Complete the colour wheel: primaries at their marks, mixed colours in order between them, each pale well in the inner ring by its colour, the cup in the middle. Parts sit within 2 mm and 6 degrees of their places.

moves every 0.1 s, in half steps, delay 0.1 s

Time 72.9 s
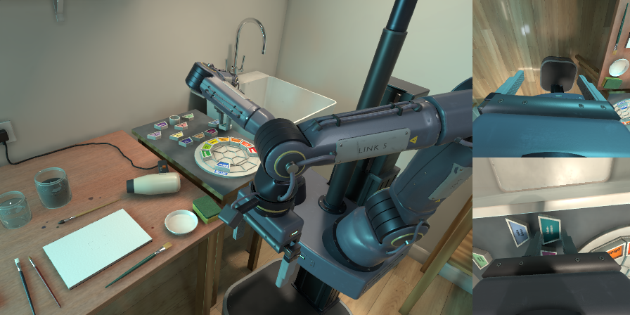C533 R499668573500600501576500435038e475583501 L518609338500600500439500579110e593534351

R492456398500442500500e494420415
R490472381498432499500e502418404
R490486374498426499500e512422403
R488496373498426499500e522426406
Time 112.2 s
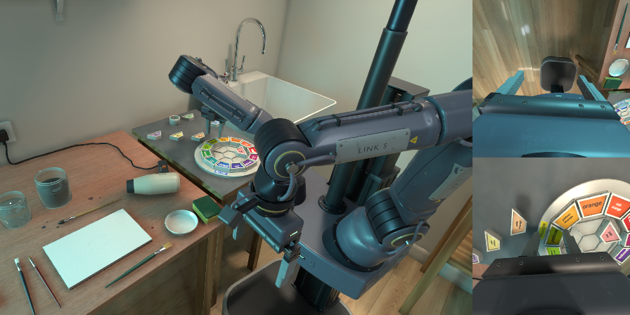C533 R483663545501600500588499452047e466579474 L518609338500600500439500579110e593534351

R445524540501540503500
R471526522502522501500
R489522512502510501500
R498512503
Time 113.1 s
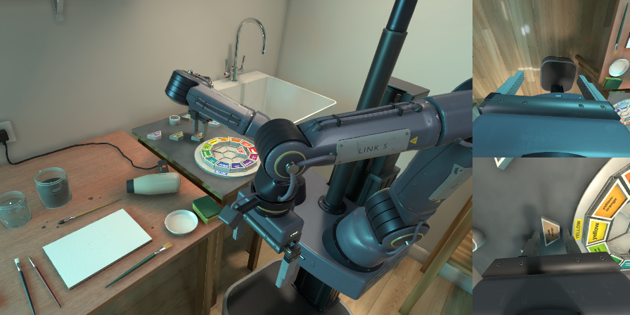C533 R472669552501600500572500431047e464586478 L518609338500600500439500579110e593534351

R504516498
R503520499
R501518498502500501484
R501510498
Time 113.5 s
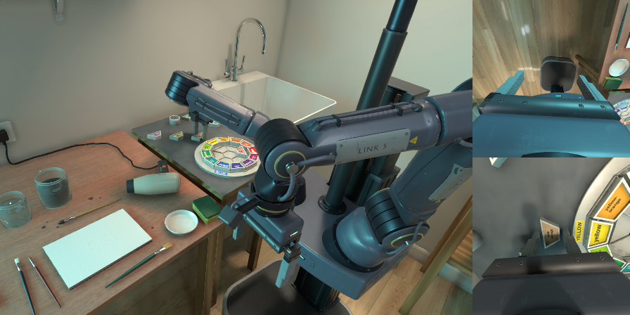C533 R472672552500600500572500431047e464588479 L518609338500600500439500579110e593534351

R501504498
hold
hold
hold
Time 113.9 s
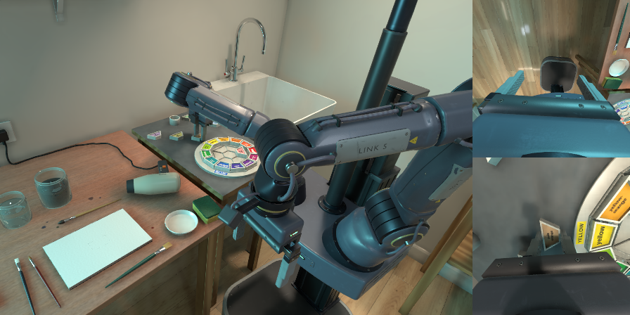C533 R472674552500600501572501431035e463588479 L518609338500600500439500579110e593534351

hold
R502498501500500500494
hold
R503498499
hold
R503492499
R503482499
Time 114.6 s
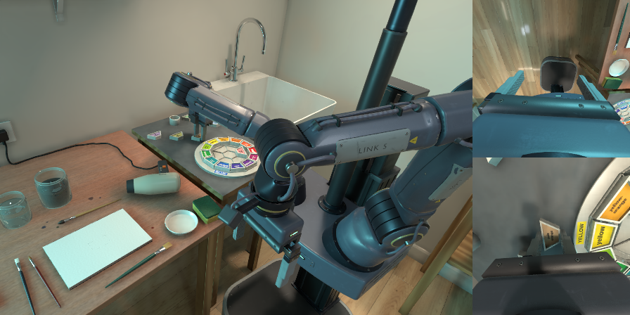C533 R472674552500600501572501431035e464588479 L518609338500600500439500579110e593534351

R506470497499504502500e501490494
R517458491499512502500
R534454481500524500500
R556454468500542500500
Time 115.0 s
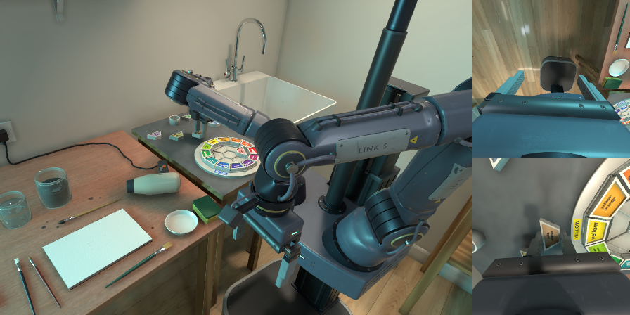C533 R474667551499600500568501427035e464583476 L518609338500600500439500579110e593534351

R577464455498560499500e505474471
R595478444498574499500e502484473
R601492441498580499500e499492478
R601496441500578500500e500496488
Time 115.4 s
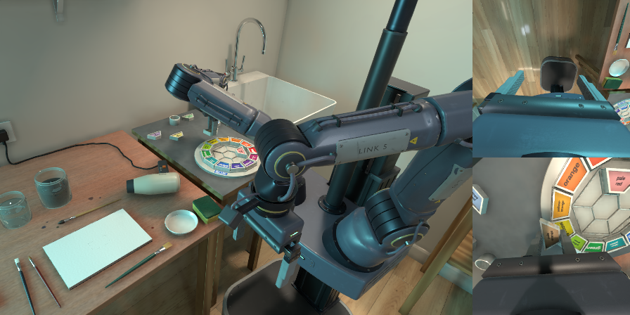C533 R491660540499600500527500404035e465579470 L518609338500600500439500579110e593534351

R587502449500568500500e499502495
R567506460498552499500
R542510476498534499500
R523512488500518500500
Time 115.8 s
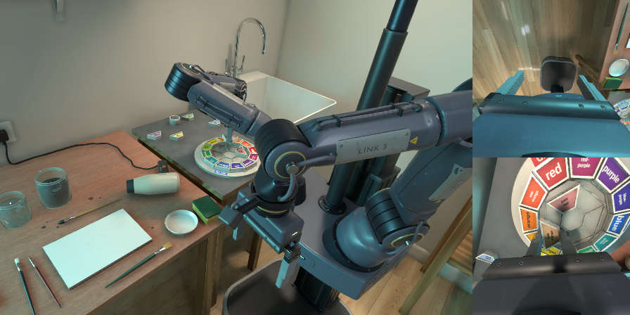C533 R508661531499600500482500402035e465579471 L518609338500600500439500579110e593534351

R510512494
R505506499
hold
hold
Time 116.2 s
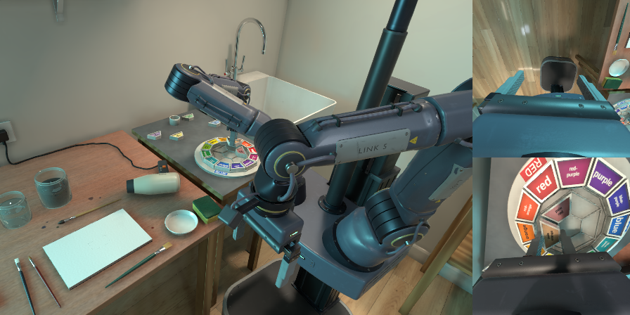C533 R510664530500600500477500403035e465580471 L518609338500600500439500579110e593534351

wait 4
R502500501
hold
hold
hold
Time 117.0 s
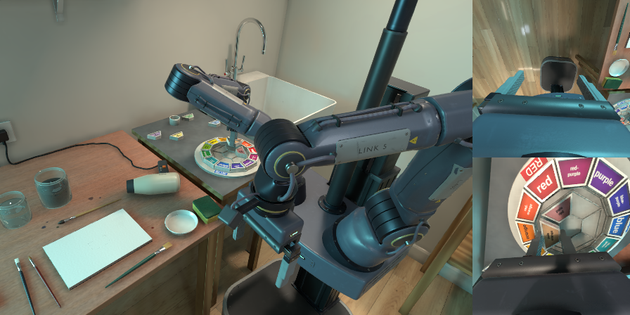C533 R510664530499600500477500403035e465580471 L518609338500600500439500579110e593534351

R502508501498502499500
R502518501
R502524501
R503522499
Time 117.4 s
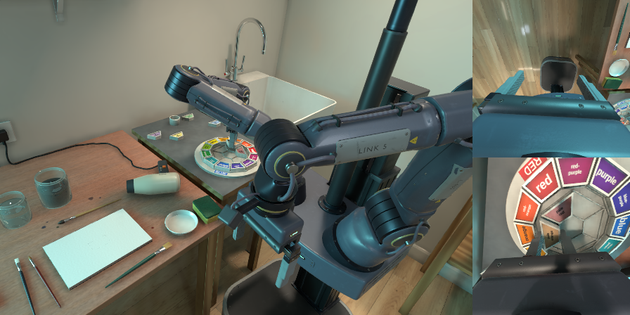C533 R509667530500600500476500403035e465582473 L518609338500600500439500579110e593534351

R503516499
R502510501500500500510
R500506500500500500507
hold
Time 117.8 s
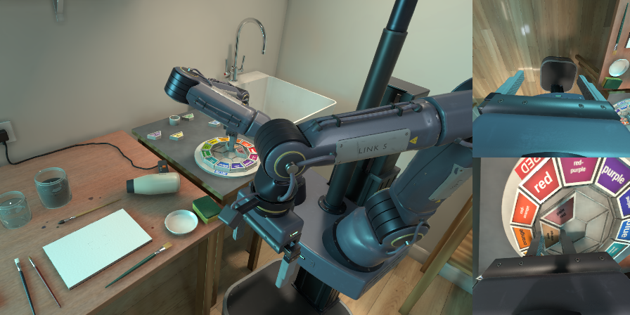C533 R509670530500600499476500403035e464583474 L518609338500600500439500579110e593534351

R503498499
Re497508498
hold
hold
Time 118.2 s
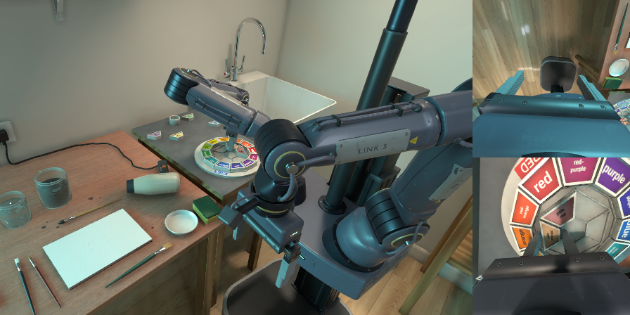C533 R509670530500600500476500403042e464584473 L518609338500600500439500579110e593534351

hold
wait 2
R503490499
R503480499500500500505
R500470500
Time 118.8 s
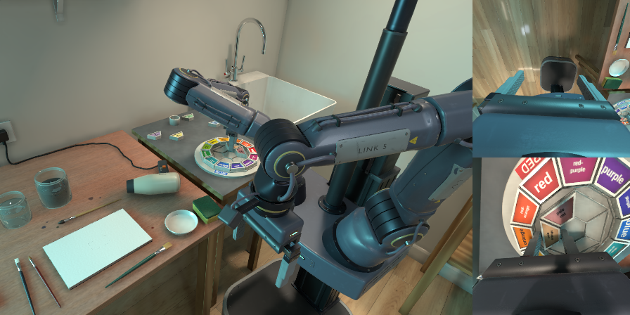C533 R509667530500600500476500403042e464583473 L518609338500600500439500579110e593534351

R494466503500496500500
R476472509500488500500
R457482514500476500500
R431492523500464500500e494504478
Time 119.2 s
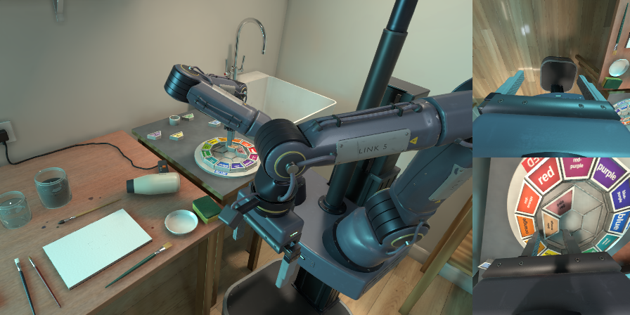C533 R502662532501600500489500401047e465580469 L518609338500600500439500579110e593534351

R407498532502454501500e493508480
R394500535502446501500e495510488
R386498538499442502500e495512497
R383498538499440502500e496512507
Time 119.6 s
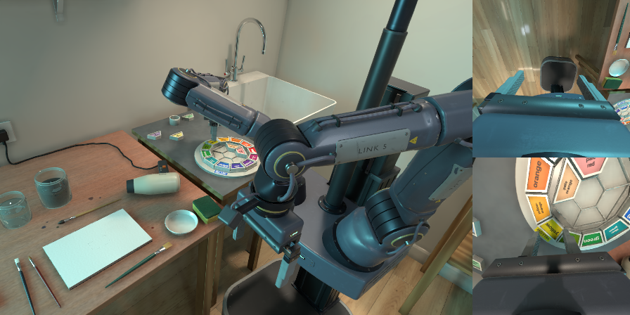C533 R478662540501600500529499404047e463582466 L518609338500600500439500579110e593534351

R383500538501440503500e495516516
R388500537501444503500
R395504534502448501500
R417514528502458501500
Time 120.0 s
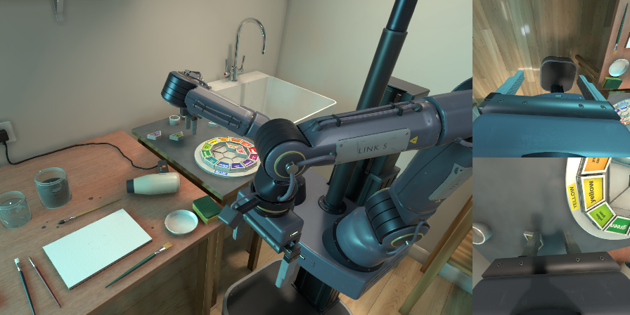C533 R454664547501600500565500424047e463586471 L518609338500600500439500579110e593534351

R445524519499472502500
R470524512499484502500
R488520505501492503500
R497510501
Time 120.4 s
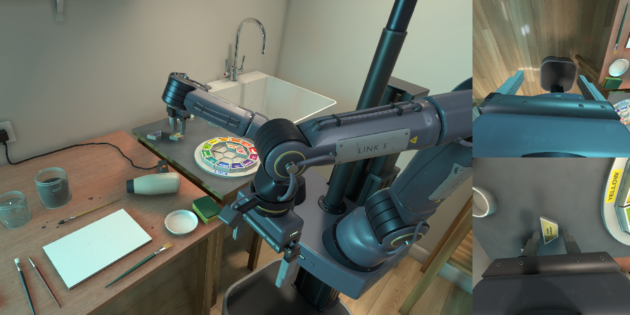C533 R448669549500600500573500432047e462590475 L518609338500600500439500579110e594534351

hold
hold
hold
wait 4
R504506500e497512498
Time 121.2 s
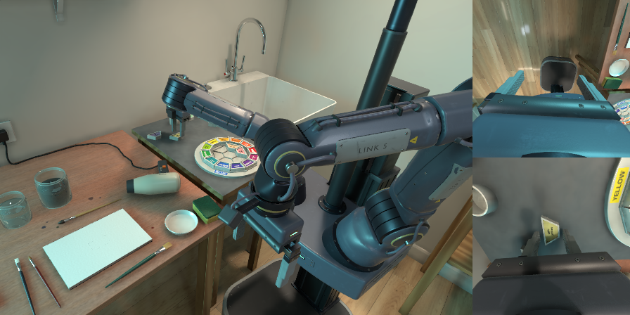C533 R448669549499600500573500431047e462590475 L518609338500600500439500579110e593534351

R504516500501500498500
R503522499
R501518498500500500484
R503510499
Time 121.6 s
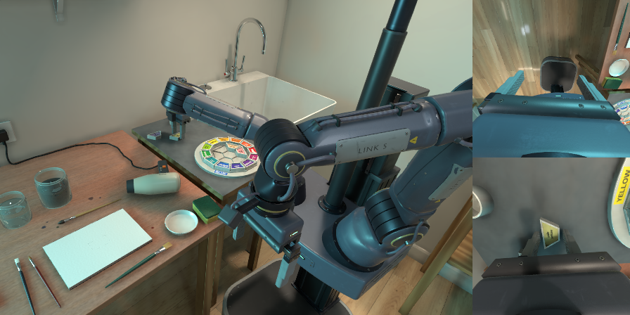C533 R448673549500600500573500431047e461593475 L518609338500600500439500579110e593534351

hold
R502500501
hold
hold
R503500499500500500495
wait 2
R515488495
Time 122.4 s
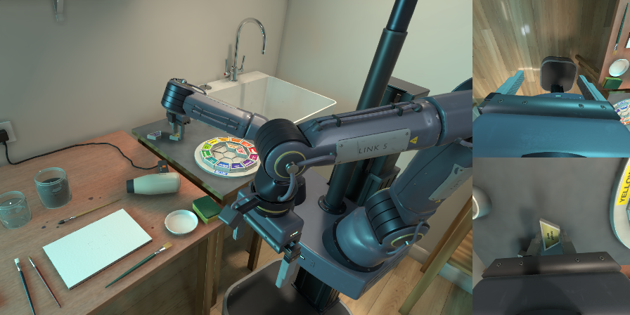C533 R448673549500600500573500431035e461594475 L518609338500600500439500579110e593534351

R530476488
R554458476
R576444465e510448462
R599442453e516440456
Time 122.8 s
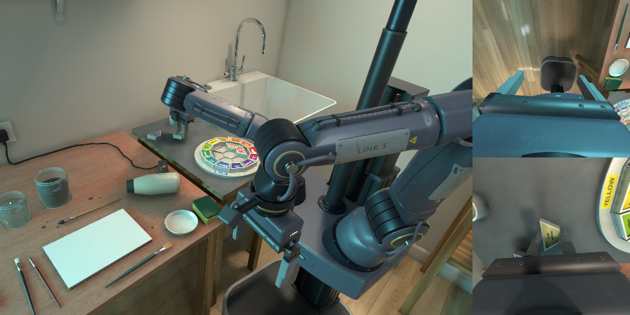C533 R459666545500600501573501431035e463585469 L518609338500600500439500579110e594534351

R616448447e522434457
R623464444e525442466
R623480444e523454476
R608504449498502499500e516470488
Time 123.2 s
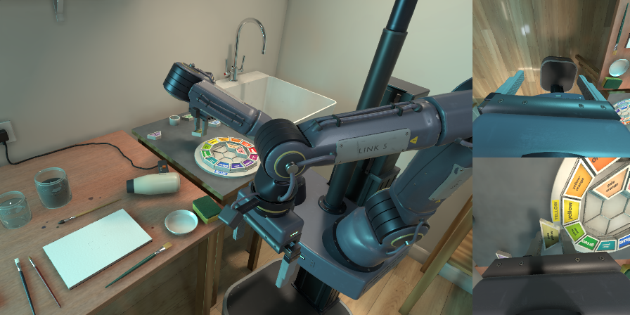C533 R480658535500600501573501431035e468573462 L518609338500600500439500579110e593534351

R591520458e510482503
R563524472e504494509
R542522483e501500510
R520512493e499504506
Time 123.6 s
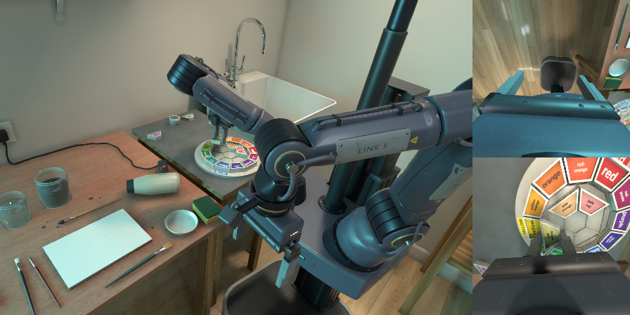C533 R497662527500600500572500431035e469570463 L518609338500600500439500579110e593534351

hold
R503498499
hold
R503500499
R502510501
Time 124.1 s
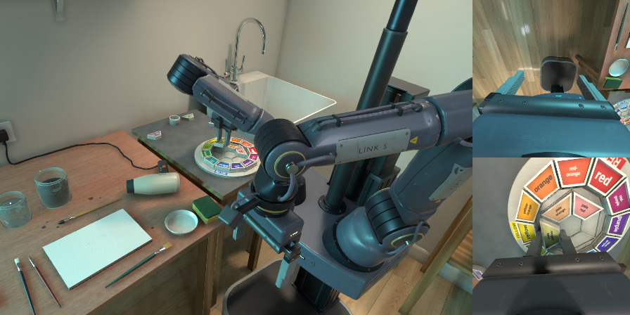C533 R499664527500600500572500431035e469570463 L518609338500600500439500579110e593534351

R502518501499498502500
R502522501
R503522499
R503518499
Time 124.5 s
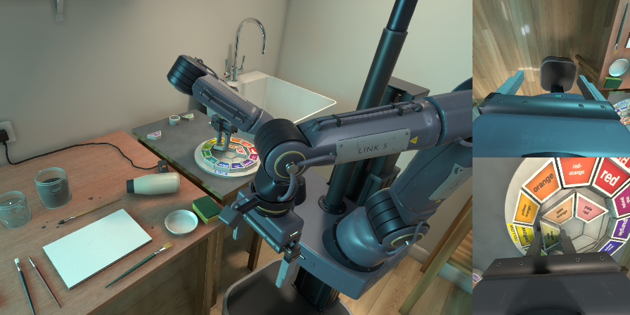C533 R499668527500600499573500431035e468572466 L518609338500600500439500579110e593534351

R503512499502500501510
R501504498502500501506
R503500499
hold
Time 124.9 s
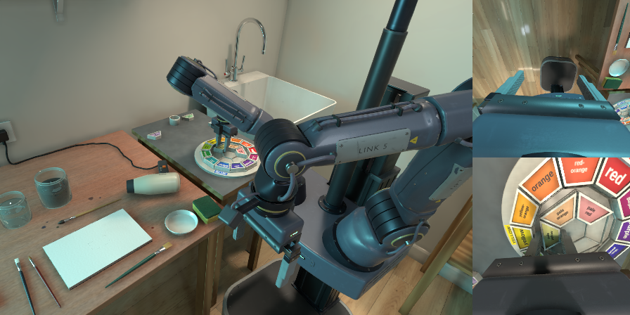C533 R499670527499600500573501431045e468573466 L518609338500600500439500579110e593534351

R502498501
hold
hold
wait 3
R503490499
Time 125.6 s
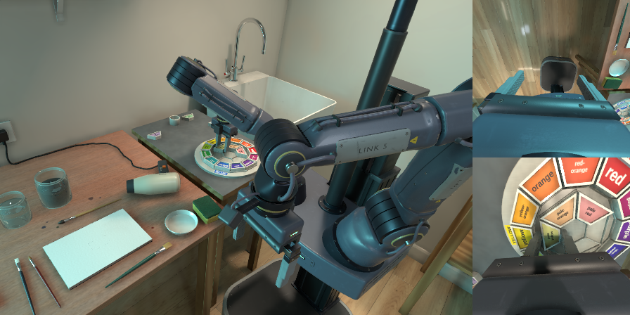C533 R498670527499600500573501431041e468573466 L518609338500600500439500579110e593534351

R503478499500500500506
R501468503e504492486
R495466509
R485474526
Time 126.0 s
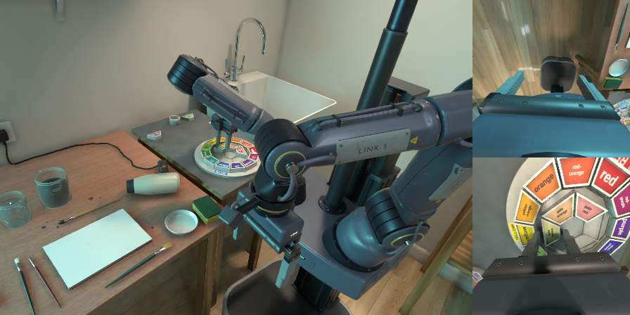C533 R498664528499600500573501431047e469571464 L518609338500600500439500579110e593534351

R475486548502500501500
R460494574503500502500
R446498593503500502500e489534551
R438498607505502503500e489544563
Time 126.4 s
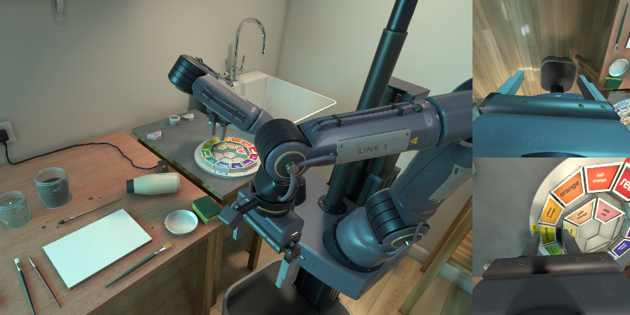C533 R489662542499600502573502431047e468575472 L518609338500600500439500579110e593534351

R434498614505502503500e495546569
R433498611504500505500e502546573
R431498615506500506500e508550578
R433498616507500504500e515552582
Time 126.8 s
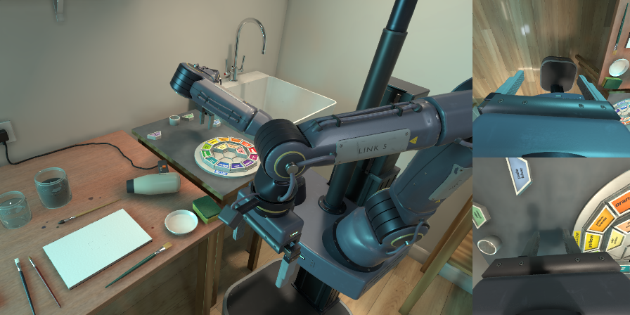C533 R474662566497600505572506431047e467585488 L518609338500600500439500579110e593534351

R436498611505500503500e522556585
R438498607504500505500e534556589
R443502599506500506500
R453510581
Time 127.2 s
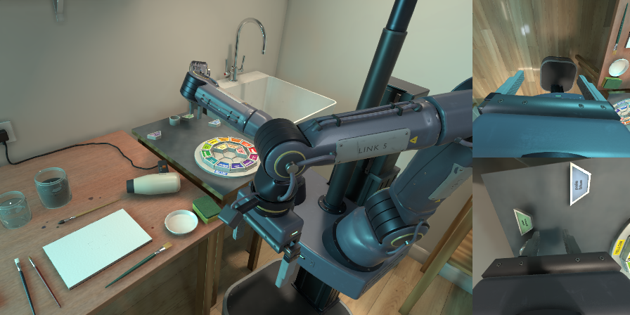C533 R460663589495600508572509431047e474597507 L518609338500600500439500579110e593534351

R464520562505500503500
R479524536
R490522517
R497512505501500503500
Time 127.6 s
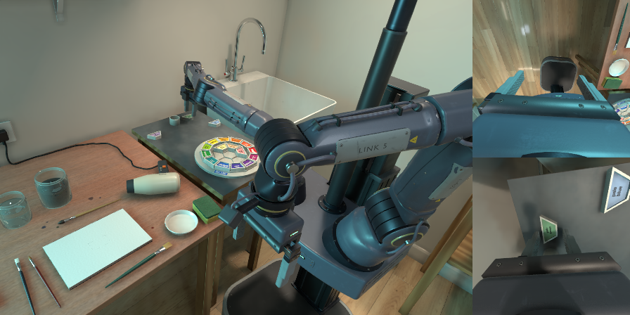C533 R454668598494599510572511431047e481605517 L518609338500600500439500579110e593534351

hold
hold
R501498498
hold
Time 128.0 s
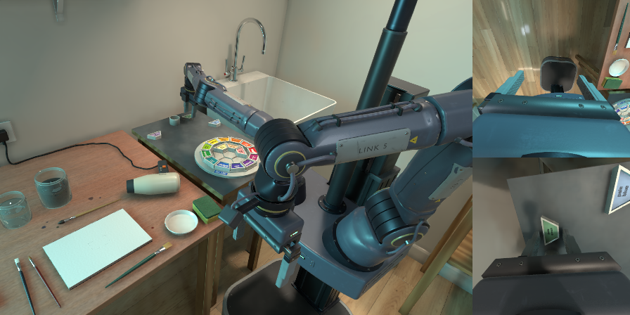C533 R454669598494599510572511431047e481605518 L518609338500600500439500579110e593534351

R500506500
R501514503
R501518503
R502518501502500501484
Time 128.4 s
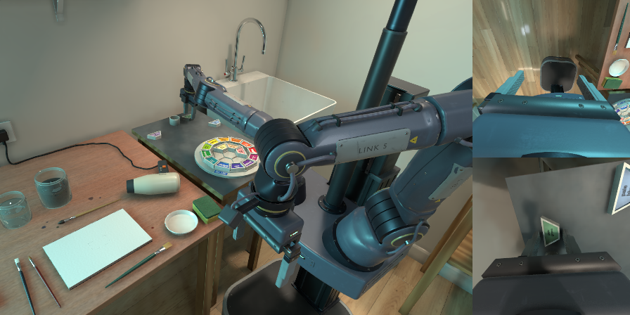C533 R454671598494599510572511431047e482607518 L518609338500600500439500579110e593534351

R501512498
R501506498
hold
hold
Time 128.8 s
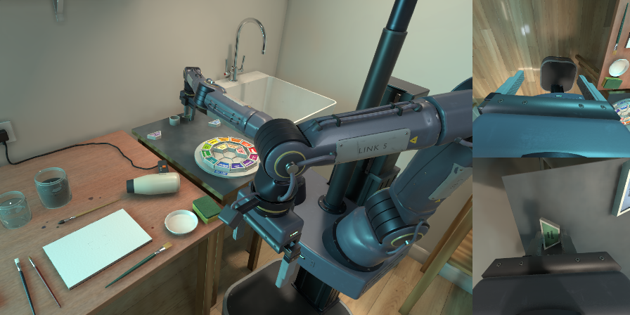C533 R454673598494599510572512431035e481607518 L518609338500600500439500579110e593534351

hold
R503498499500500500494
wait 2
R506488490500496500500
R514476476500492500500
R524460454500484500500e458458445
R535452432500476500500
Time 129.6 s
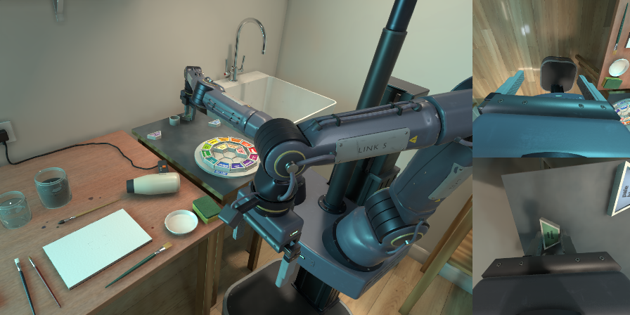C533 R456670595493599510575512434035e476602511 L518609338500600500439500579110e593534351

R544448408500468500500
R554454390498460499500
R561468383497456498500e481420410
R560484385497458498500e490432418
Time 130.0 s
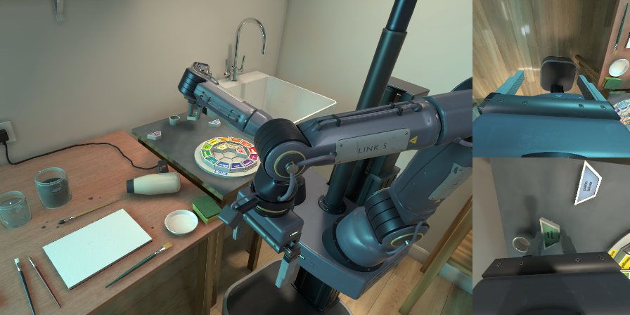C533 R467660572490599508590512459035e469584491 L518609338500600500439500579110e593534351

R560492385498458499500e500432421
R559496386499458497500e512432428
R560498385499458497500e520434430
R560498380498456499500e528434433
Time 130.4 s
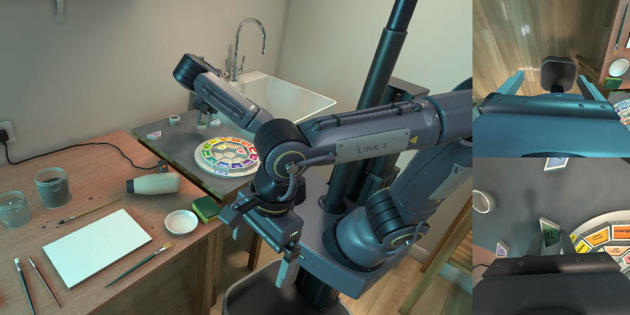C533 R478659550489599505598512485035e472569475 L518609338500600500439500579110e593534351

R560498385498456499500e533436438
R557500390498458499500e538442443
R553504401500464500500e535452451
R542510420501470498500
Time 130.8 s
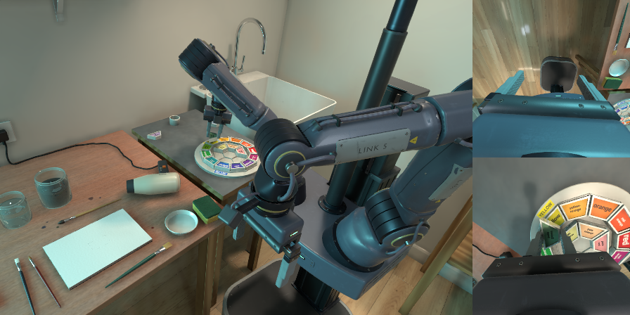C533 R490660526488599500598512515035e480556463 L518609338500600500439500579110e593534351

R528514447499480497500
R518516469498488499500
R509510484
hold
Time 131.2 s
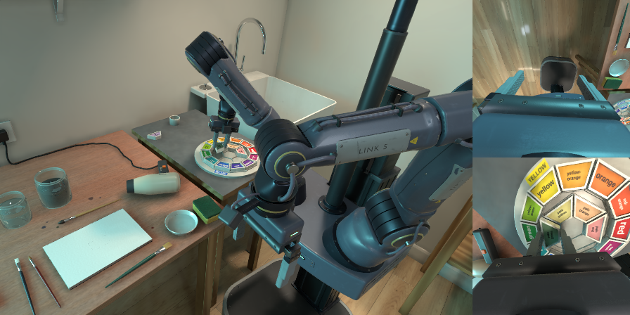C533 R496663516489599499595511528035e482553461 L518609338500600500439500579110e593534351

R502498501
hold
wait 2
R502500501
hold
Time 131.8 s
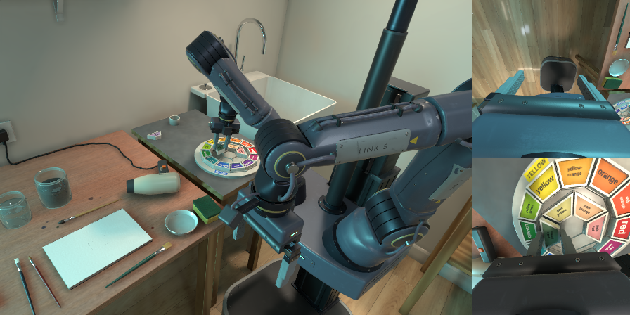C533 R496663516489599499595511528035e482554461 L518609338500600500439500579110e593534351

hold
hold
R501506498
R499514497502500501500
R499518497
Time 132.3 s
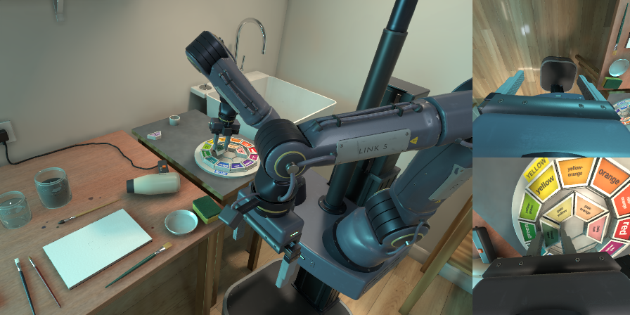C533 R496665515489599499595511528035e482554462 L518609338500600500439500579110e593534351

R501516498
R503516499
R503514499
R503510499
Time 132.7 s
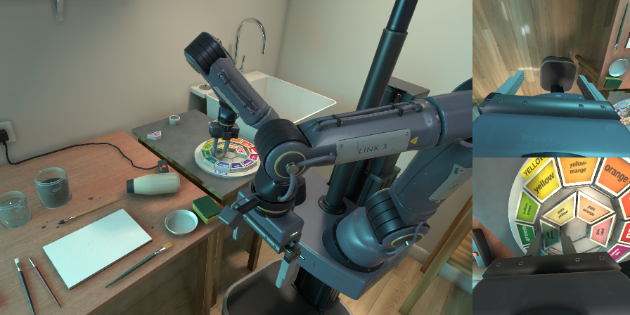C533 R496669515489599500595511528035e480555465 L518609338500600500439500579110e593534351

R502506501500500500510
R502502501500500500506
hold
hold
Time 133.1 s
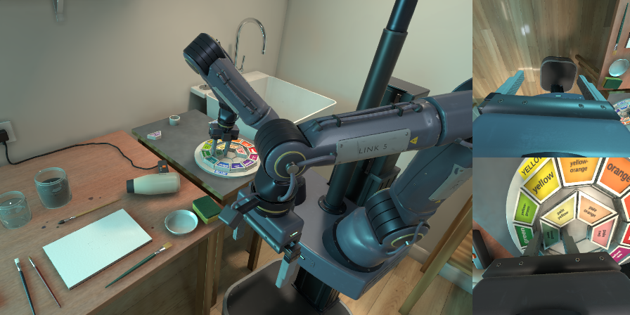C533 R496670515489599500595511528045e480556465 L518609338500600500439500579110e593534351

hold
hold
R503500499
hold
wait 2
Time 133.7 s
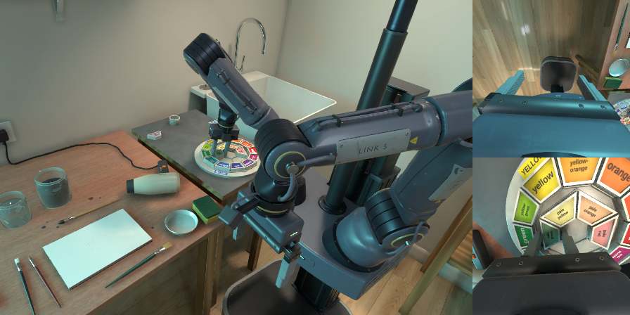C533 R496670515489599500595511528041e480556465 L518609338500600500439500579110e593534351

R503488499
R502478501499500502506
R501470503e507488481
R501466510500502500500e505492480
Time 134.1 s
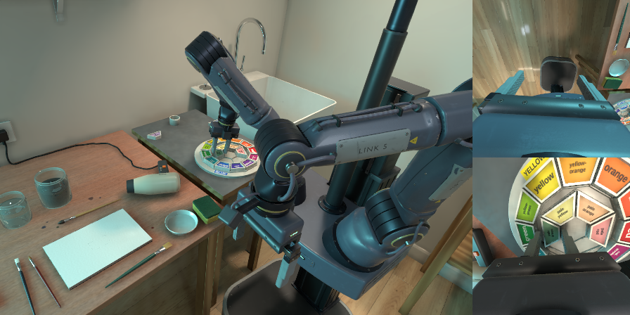C533 R496665516488599499595512528041e481554463 L518609338500600500439500579110e593534351

R500474528501512498500
R498484552501522498500
R494494582499532497500
R492498606499540495500e463554564
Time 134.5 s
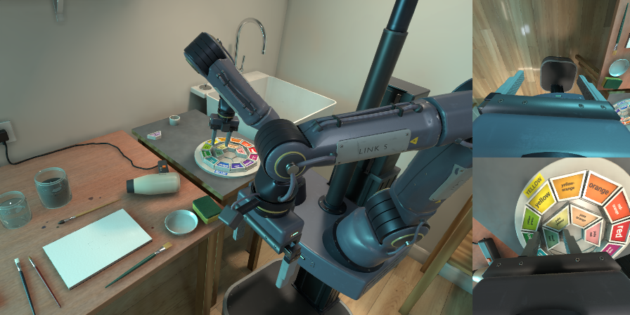C533 R494662526490599501599510514047e479557467 L518609338500600500439500579110e593534351

R493500623499548495500e460570574
R492500625499550495500e468574579
R492498629499552497500e480574586
R490498633499552497500e491576592
